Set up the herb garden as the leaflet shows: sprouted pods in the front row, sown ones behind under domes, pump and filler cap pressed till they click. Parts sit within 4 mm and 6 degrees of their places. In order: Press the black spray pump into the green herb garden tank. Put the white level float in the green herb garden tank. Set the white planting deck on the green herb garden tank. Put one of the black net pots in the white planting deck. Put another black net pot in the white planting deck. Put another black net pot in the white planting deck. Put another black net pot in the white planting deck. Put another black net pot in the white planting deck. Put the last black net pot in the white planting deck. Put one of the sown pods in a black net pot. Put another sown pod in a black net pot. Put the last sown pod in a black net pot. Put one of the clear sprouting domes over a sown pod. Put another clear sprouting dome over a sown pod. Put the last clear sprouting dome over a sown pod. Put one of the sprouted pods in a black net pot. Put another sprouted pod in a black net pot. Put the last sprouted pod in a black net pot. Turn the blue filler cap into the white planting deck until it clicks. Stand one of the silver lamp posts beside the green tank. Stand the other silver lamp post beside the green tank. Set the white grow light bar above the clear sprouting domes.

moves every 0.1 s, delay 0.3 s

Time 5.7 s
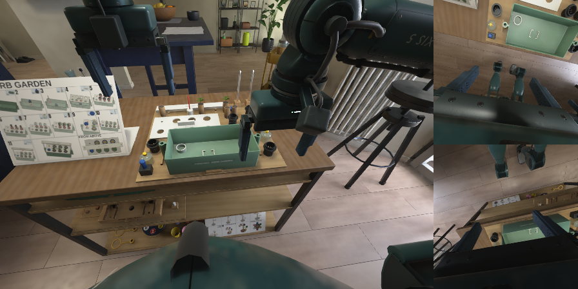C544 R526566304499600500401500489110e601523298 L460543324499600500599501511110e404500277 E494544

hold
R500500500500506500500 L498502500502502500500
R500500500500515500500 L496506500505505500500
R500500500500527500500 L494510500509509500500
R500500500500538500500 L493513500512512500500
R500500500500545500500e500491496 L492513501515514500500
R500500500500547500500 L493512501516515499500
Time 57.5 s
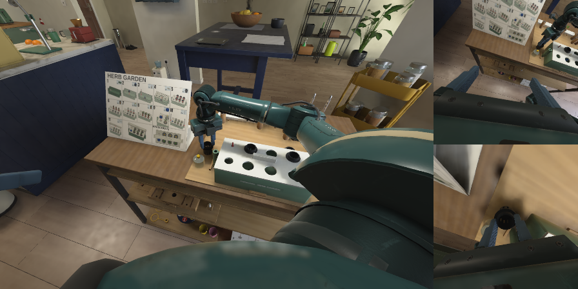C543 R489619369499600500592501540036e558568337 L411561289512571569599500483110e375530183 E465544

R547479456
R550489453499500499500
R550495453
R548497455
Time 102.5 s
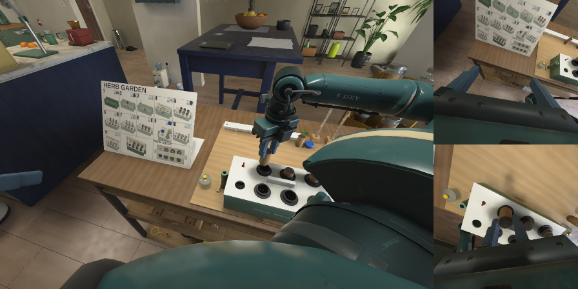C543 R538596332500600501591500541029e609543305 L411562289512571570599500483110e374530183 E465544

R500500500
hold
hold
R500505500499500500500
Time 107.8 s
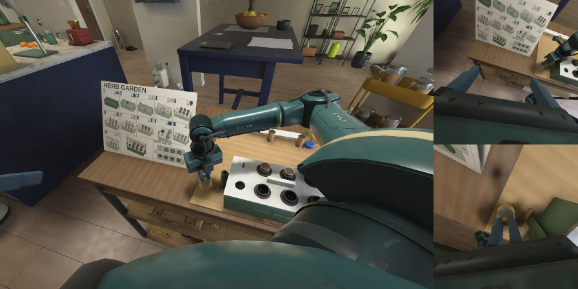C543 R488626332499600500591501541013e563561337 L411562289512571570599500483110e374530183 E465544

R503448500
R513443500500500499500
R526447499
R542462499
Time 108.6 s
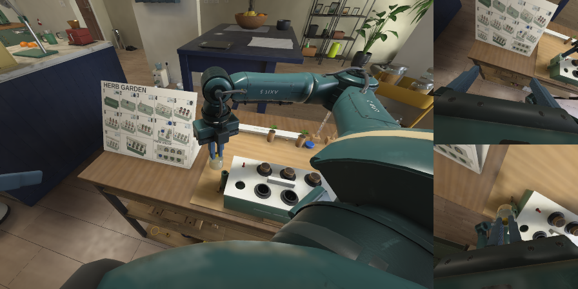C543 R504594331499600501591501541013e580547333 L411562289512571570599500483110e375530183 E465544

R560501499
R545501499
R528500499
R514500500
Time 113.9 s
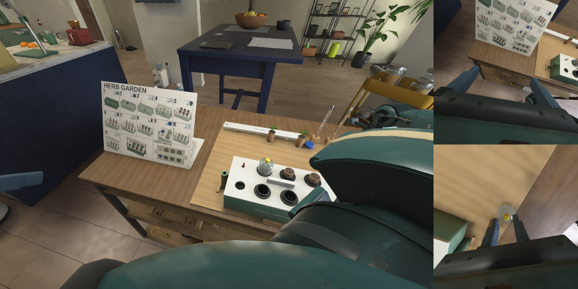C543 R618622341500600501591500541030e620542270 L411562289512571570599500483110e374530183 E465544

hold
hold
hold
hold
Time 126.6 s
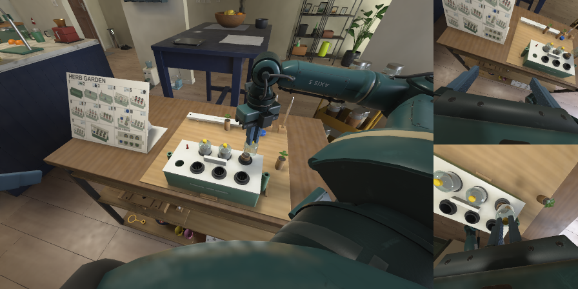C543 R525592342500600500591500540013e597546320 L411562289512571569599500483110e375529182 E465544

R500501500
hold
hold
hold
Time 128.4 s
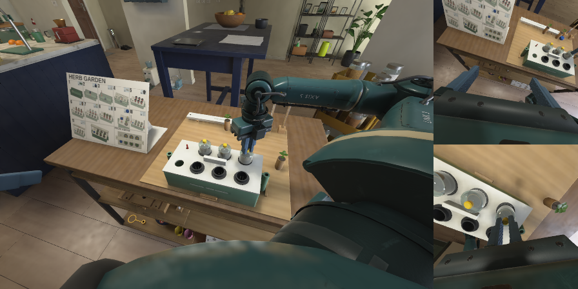C543 R524602342500600501591500541017e596547321 L411562289512571570599500483110e375529182 E465544

R501485501
R504481514
R510485534e499495502
R515494552499500500522e495497506
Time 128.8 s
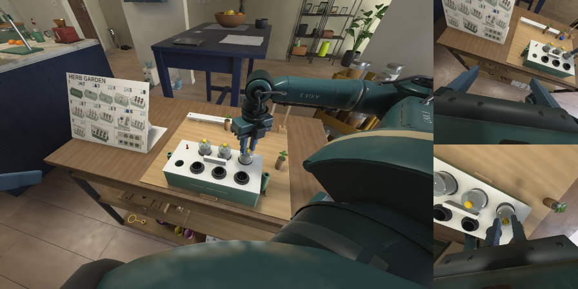C543 R524599342500600501591500540024e596547320 L411562289512571569599500483110e375529182 E465544

R518505559e492500508
R519513560e489503510
R519516561e485502513
R518516560e480505515
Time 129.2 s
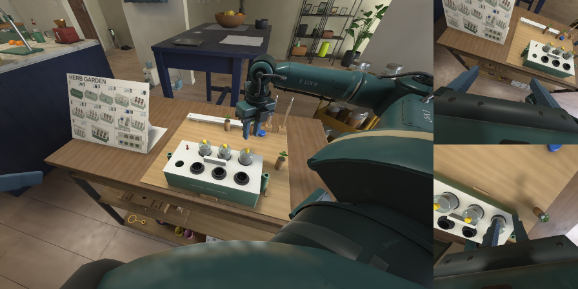C543 R529597361499600500592501540037e594546322 L411562289512571569599500483110e375529182 E465544

R518516560e475504519
R518519560e470505520
R517522557e466508519
R514524545501500499500
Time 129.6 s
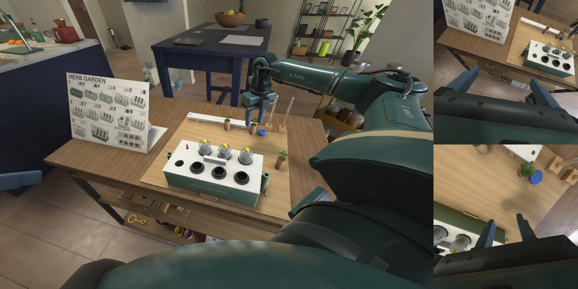C543 R536602382499600499591501540046e589547327 L411561289512571570599500483110e375529182 E465544

R509522527
R504516513
R501509506
R500504503
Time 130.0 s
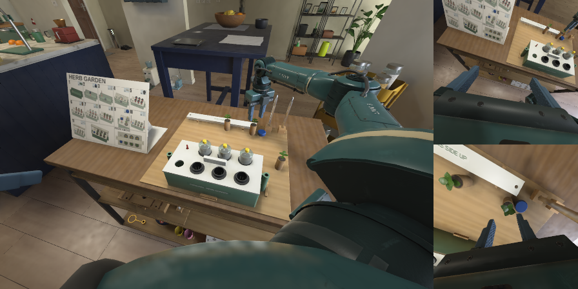C543 R542611403500600499592501540046e575550334 L411562289512571570599500483110e375529182 E465544

R500502501
hold
hold
hold
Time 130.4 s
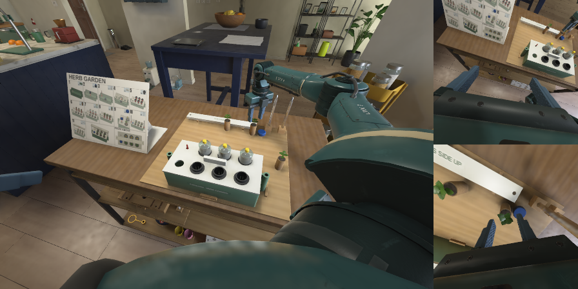C543 R543614405500600500591500540046e572552336 L411562289512571569599500483110e375529182 E465544

hold
R500505500
R499510500
R499517500501500501500
R499520500
R500518499
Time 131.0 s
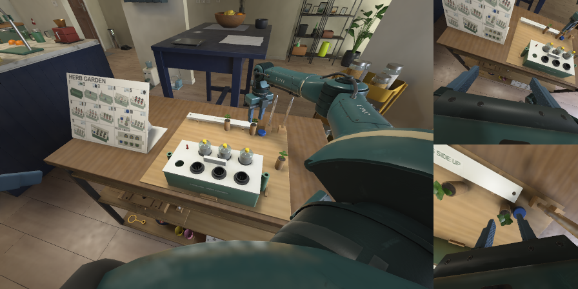C543 R543616405500600500592500540046e571553336 L411562289512571570599500483110e375529182 E465544

R500513500500500500478
R500508500
hold
hold
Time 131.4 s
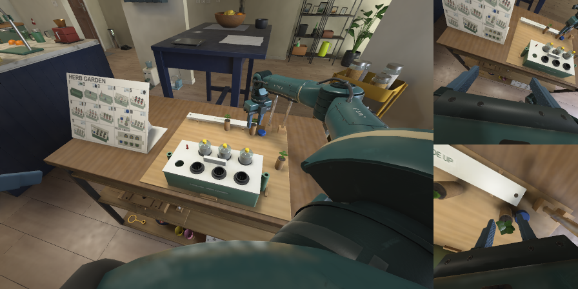C543 R543624405499600501592500540045e571555336 L411562289512571570599500483110e375529182 E465544

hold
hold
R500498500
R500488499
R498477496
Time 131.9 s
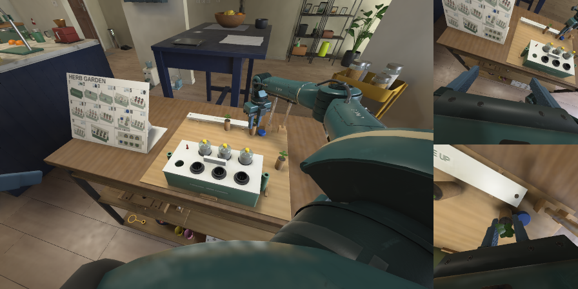C543 R543625405499600501592500540029e571556336 L411562289512571570599500483110e375529182 E465544

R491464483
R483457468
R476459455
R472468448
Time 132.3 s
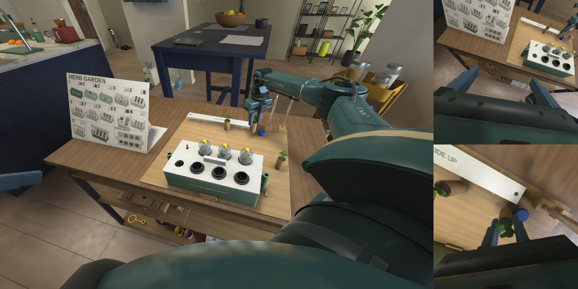C543 R541616402499600501592500540030e575552334 L411562289512571569599500483110e375529182 E465544

R469474444
R468475443
R469476443
R469476442
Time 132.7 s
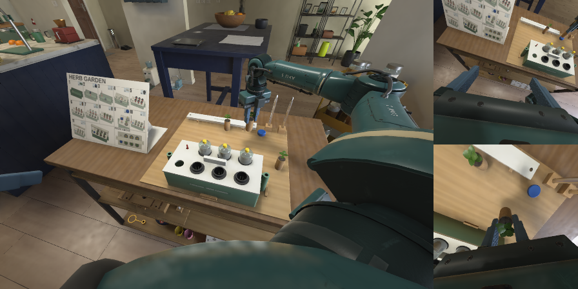C543 R530601382500600502592500540029e585548329 L411562289512571569599500483110e375529182 E465544

R469476443
R468476443e490492507 Le500500499
R468478443e484492510
R468482443e477494513
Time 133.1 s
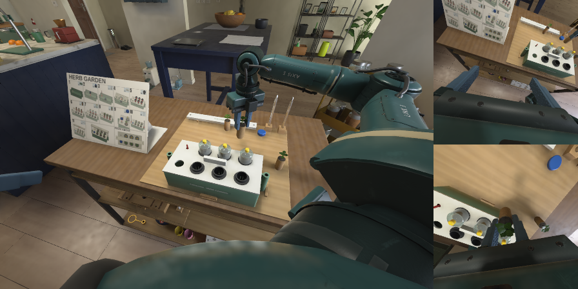C543 R517591359499600502592500540029e587546328 L411562289512571569599500483110e375529182 E465544

R470501446e475499513
R474520454498500500500e477503512
R484528471
R493524487499500500500
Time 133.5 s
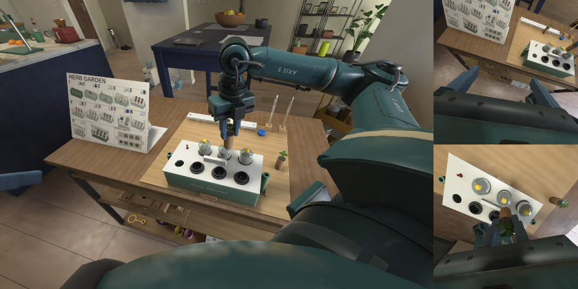C543 R505585336500600502592500540029e579544333 L411562289512571570599500483110e375529182 E465544

R499516496
R499508499
R500503500
hold
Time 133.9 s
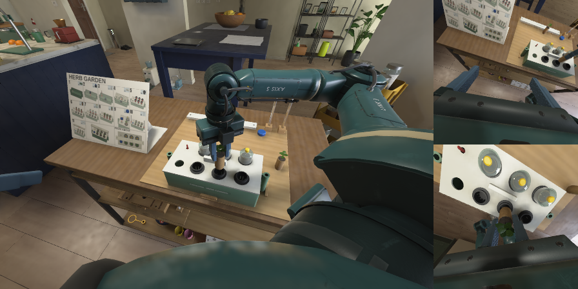C543 R500595328500600500592500540029e575546335 L411562289512571569599500483110e375529182 E465544

hold
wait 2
R499504499
R499510499
R500517499
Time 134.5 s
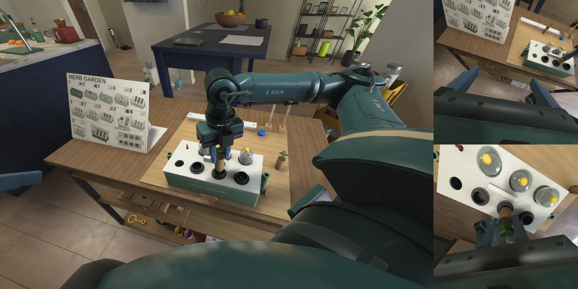C543 R500596328500600500592500540029e575547335 L411562289512571570599500483110e375529182 E465544

R500520500
R500522500
R500522500
R500519500
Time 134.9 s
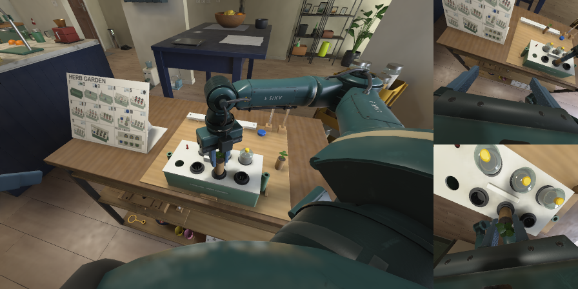C543 R500602328500600500592500540029e575549335 L411562289512571570599500483110e375529182 E465544

R500513500
R500506500
R500502499
hold
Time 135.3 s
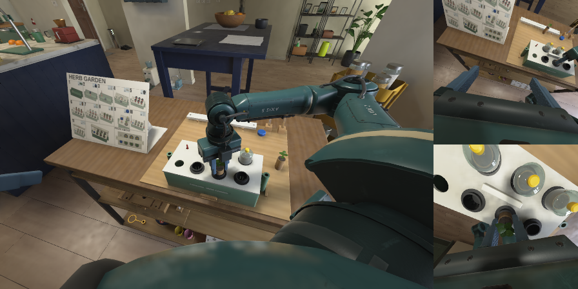C543 R500609328500600500592500540029e575552334 L411562289512571570599500483110e375529182 E465544

hold
R500501500499500500511
hold
R500500500500500500500
hold
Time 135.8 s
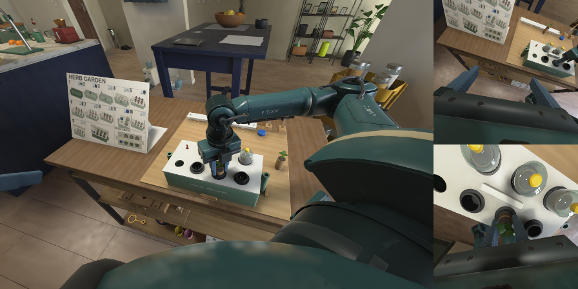C543 R500610328500600500592500540029e575552334 L411562289512571570599500483110e375529182 E465544

R500495500
R500486501
R500471501
R500454501
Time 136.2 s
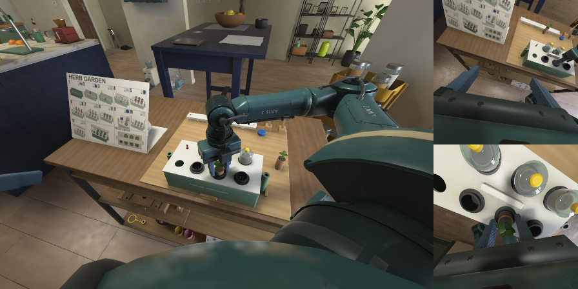C543 R500610328500600500592500540040e575552334 L411562289512571570599500483110e375529182 E465544

R501447510501500501500
R503451525502500501500
R505469541502500501506e504488497
R507494553503500501500e505494497
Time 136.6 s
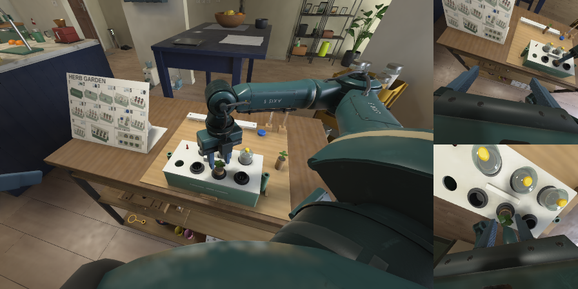C543 R500595328500600500591500540040e576547335 L411562289512571570599500483110e375529182 E465544

R508513559503500501500
R508522560503500501500
R507525560504500501500
R507526560505500501500
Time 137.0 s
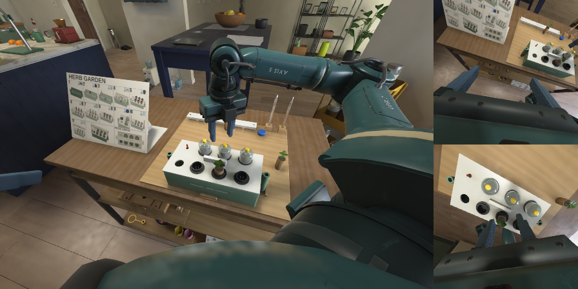C543 R502585343498600503592501540046e577543334 L411562289512571570599500483110e375529182 E465544

R507525559505500502500
R508526561504500502500
R508525560504500501500
R507526560504500501500
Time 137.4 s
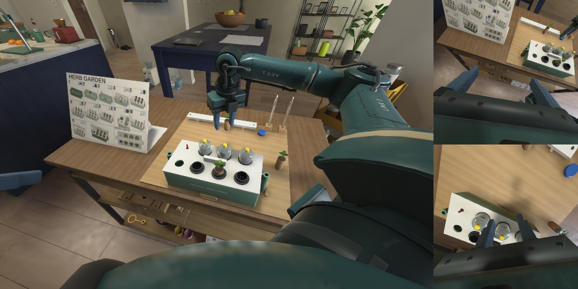C543 R505594367496600507592500540046e577546334 L411561289512571570599500483110e375529182 E465544

R507525559504500501500
R507525558504500501500
R506521549
R504516534
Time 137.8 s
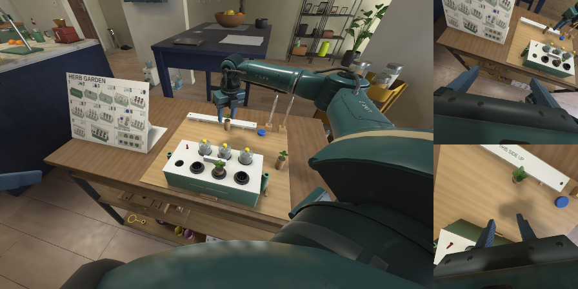C543 R509606395494599512592501540046e566551338 L411562289512571570599500483110e375529182 E465544

R502509520502500500500
R501504511
R501502505
hold
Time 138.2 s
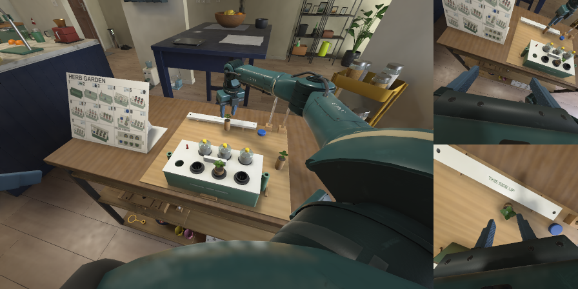C543 R511613413493599514592501540046e554554341 L411562289512571569599500483110e375529182 E465544

hold
hold
hold
hold
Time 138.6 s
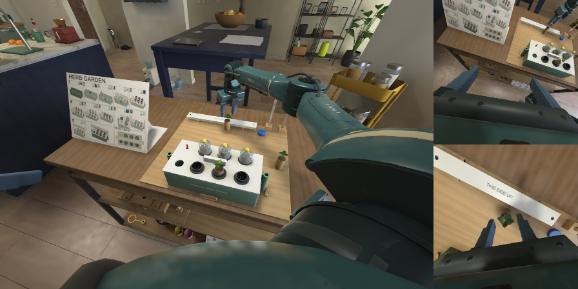C543 R512614415493599516592500540046e553554341 L411562289512571570599500483110e375529182 E465544

R499505500
R499510500501499501500
R499518500
R500522500
R499519500
R499514500500500500478
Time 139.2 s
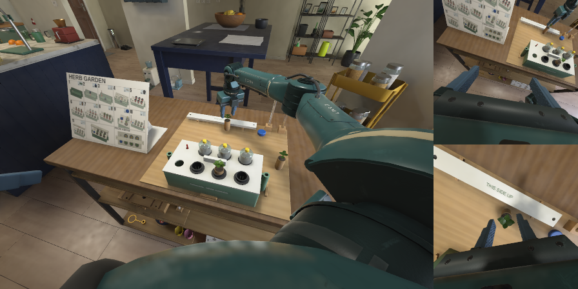C543 R511616415492598516591500541046e553556340 L411562289512571570599500483110e375529182 E465544

R499507500
hold
hold
hold
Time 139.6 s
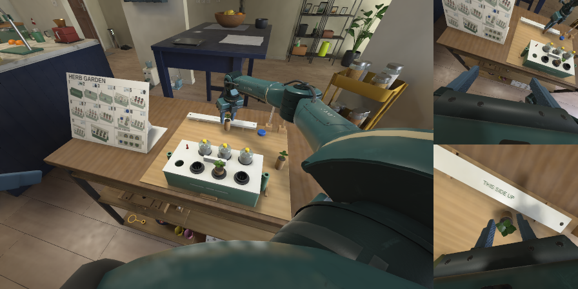C543 R511624415492598516591500541040e551558340 L411562289512571570599500483110e375529182 E465544

hold
R500498500
R500491500
R500480498
R498465491
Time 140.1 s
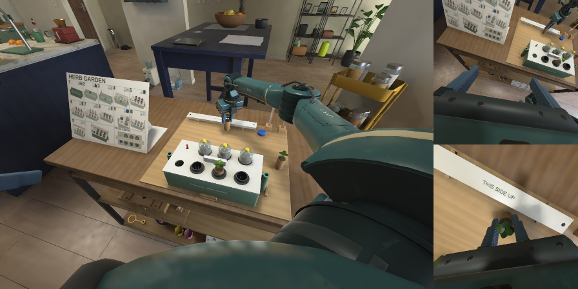C543 R511624415492598516591500541029e551558340 L411562289512571570599500483110e375529182 E465544

R493454481
R489454468
R485462457
R482471449e525486494
